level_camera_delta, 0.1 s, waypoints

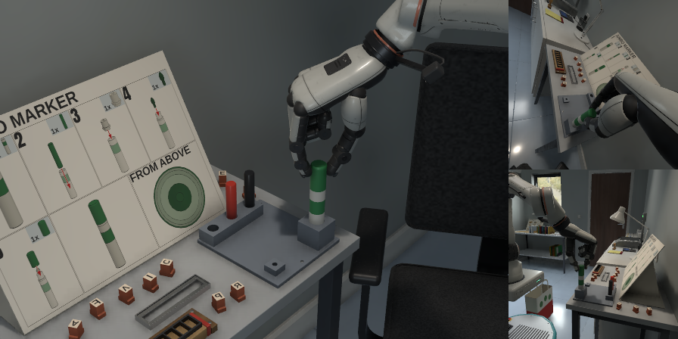R 98 659 1059, -7 100 0, -99 -7 -13, 7, tips 21 47 176, 22 86 178, 10 64 89, -15 61 80, -31 59 72. Camera 812, 0 53 85, 100 1 0

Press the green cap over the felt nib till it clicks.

R501508500500500499493t503525492i504476491m500500500r500500500l501500500
